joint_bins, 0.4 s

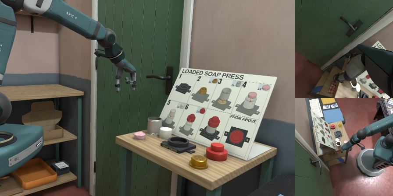R joints -44 4 108 31 1, 419 372 165, -1 1 -100, 73 69 0, 41, tips 15 9 125, 15 85 125, 6 44 74. Torso joints 471. Camera 583 -729 324, -6 98 -17, 100 7 5

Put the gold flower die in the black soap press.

164 126 138 119 128 108 128 128 128 128 128 128 128 128 128 128
